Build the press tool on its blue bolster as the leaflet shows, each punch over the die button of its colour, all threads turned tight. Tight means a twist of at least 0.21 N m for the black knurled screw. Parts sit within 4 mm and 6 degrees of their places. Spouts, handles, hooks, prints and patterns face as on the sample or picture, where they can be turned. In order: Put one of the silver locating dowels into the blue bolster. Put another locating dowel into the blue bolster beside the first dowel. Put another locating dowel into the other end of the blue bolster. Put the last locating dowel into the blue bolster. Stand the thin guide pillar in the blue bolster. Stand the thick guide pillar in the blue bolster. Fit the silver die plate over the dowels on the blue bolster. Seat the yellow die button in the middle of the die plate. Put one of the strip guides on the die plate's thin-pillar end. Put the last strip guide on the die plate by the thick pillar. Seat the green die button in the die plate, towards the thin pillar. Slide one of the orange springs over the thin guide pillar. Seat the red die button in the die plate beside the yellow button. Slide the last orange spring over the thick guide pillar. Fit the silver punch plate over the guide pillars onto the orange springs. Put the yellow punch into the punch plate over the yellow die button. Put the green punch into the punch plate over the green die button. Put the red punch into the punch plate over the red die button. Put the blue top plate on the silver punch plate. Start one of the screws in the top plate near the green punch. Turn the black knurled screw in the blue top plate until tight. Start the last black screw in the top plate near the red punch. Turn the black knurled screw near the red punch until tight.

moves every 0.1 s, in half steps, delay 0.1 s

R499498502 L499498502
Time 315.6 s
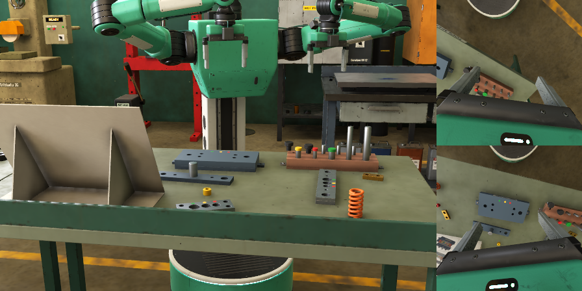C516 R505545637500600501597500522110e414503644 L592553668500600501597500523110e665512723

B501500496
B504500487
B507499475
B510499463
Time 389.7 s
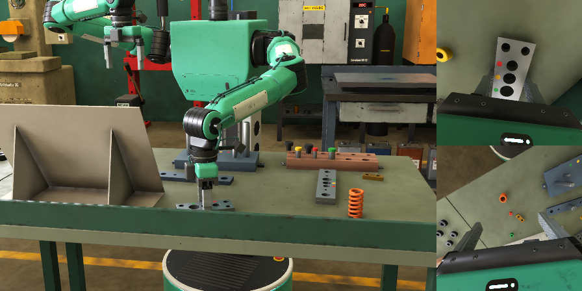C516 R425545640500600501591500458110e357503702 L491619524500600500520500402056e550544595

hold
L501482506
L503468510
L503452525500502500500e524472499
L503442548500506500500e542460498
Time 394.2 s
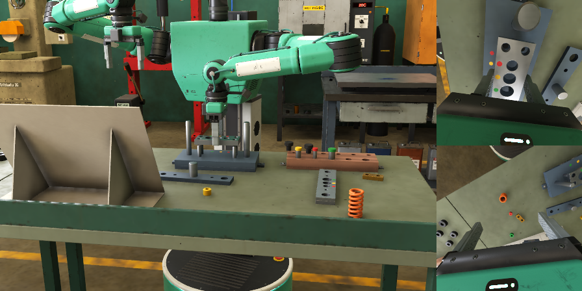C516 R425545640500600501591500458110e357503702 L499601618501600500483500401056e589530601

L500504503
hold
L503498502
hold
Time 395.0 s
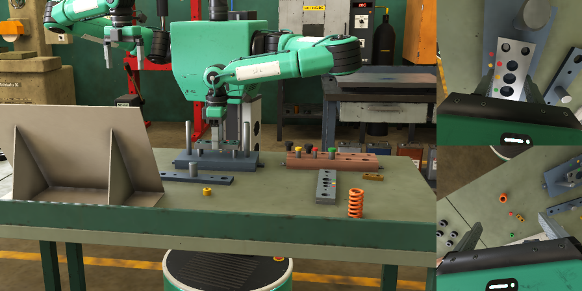C516 R425545640500600501591500458110e357503702 L499604618500600500483500401056e589532600

L503526502
L502526501
L502526501
L502520501
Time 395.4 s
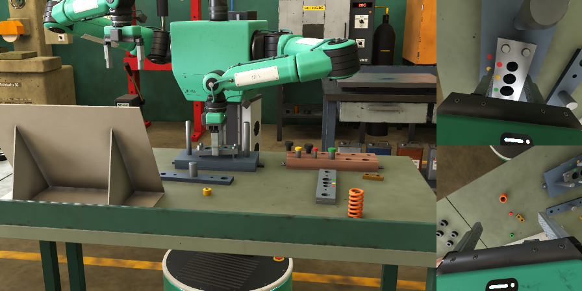C516 R425545640500600501591500458110e357503702 L499609618501600500483500401056e587534600

hold
hold
L502504501
L502500501
L502498501
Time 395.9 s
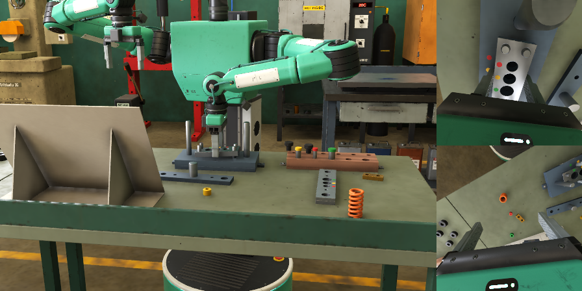C516 R425545640500600501591500458110e357503702 L499610618501600500483501401056e587535600

L502500501499500502510
L502498501499500502507
Le500494500
hold
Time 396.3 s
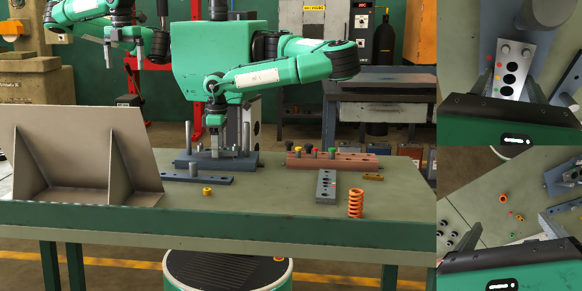C516 R425545640500600501591500458110e357503702 L499610618501600500483500401063e588535600

L500498503
L500488503
L502474501
L503466502
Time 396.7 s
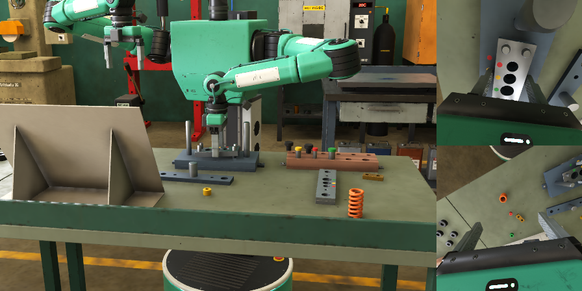C516 R425545640500600501591500458110e357503702 L499609618500600500483500401063e588534600

L508468503
L523482500
L539496495500500500460
L539502495500500500460
